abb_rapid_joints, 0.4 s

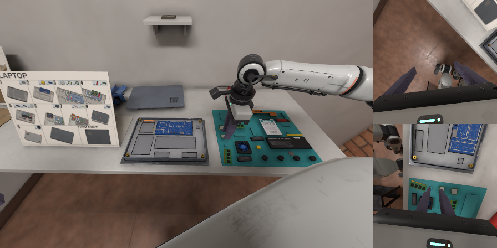R joints 90 72 -90 121 -90 89 -15, 376 -315 869, 0 0 -100, 90 -43 0, 28. L joints 111 80 -86 126 -72 108 -106, 320 340 997, 0 0 -100, 42 -91 0, 128. Torso joints 305. Base. Head -24 47. Camera 143 -32 1274, 62 -28 -73, -41 -91 0
T_ROB_R: MoveAbsJ [89.8,72.3,-90.1,121.4,-90.2,89.4,-15.5], vmax, fine, tool0;
T_ROB_R: g_MoveTo 27.6;
T_ROB_L: MoveAbsJ [111.2,79.5,-85.9,125.8,-71.6,107.7,-106.0], vmax, fine, tool0;
T_ROB_L: g_MoveTo 128.0;
Set_torso [305.3];
Set_base [0.0,0.0,0.0];
Set_head [-24.1,46.9];

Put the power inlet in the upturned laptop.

T_ROB_R: MoveAbsJ [87.6,94.5,-88.9,127.4,-90.8,88.9,-31.1], vmax, fine, tool0;
T_ROB_L: MoveAbsJ [111.3,79.5,-85.9,125.8,-71.6,107.8,-105.9], vmax, fine, tool0;
Set_base [-0.1,-0.1,0.0];
